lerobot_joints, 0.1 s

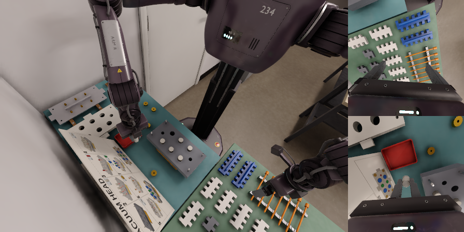R joints 89 36 -120 90 -59 -1 79, 489 -198 103, 0 0 -100, -91 42 -1, 20. L joints 110 68 -130 114 -67 -2 -172, 401 330 182, 0 0 -100, -82 57 0, 110. Torso joints 866. Base. Camera 690 57 740, -51 -23 -83, -53 84 9
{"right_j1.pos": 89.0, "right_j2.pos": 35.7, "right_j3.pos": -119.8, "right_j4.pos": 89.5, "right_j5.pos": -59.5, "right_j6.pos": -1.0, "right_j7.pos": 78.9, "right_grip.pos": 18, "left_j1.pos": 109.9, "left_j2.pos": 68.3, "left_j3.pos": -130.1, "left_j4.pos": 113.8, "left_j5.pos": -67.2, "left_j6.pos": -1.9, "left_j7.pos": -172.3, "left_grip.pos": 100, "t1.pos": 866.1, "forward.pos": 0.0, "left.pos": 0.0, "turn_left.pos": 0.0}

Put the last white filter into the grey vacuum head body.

{"right_j1.pos": 93.4, "right_j2.pos": 36.4, "right_j3.pos": -118.8, "right_j4.pos": 97.7, "right_j5.pos": -63.1, "right_j6.pos": -1.0, "right_j7.pos": 85.4, "right_grip.pos": 0, "left_j1.pos": 109.8, "left_j2.pos": 68.2, "left_j3.pos": -130.1, "left_j4.pos": 113.7, "left_j5.pos": -67.1, "left_j6.pos": -1.9, "left_j7.pos": -172.3, "left_grip.pos": 100, "t1.pos": 866.5, "forward.pos": 0.0, "left.pos": 0.0, "turn_left.pos": 0.0}
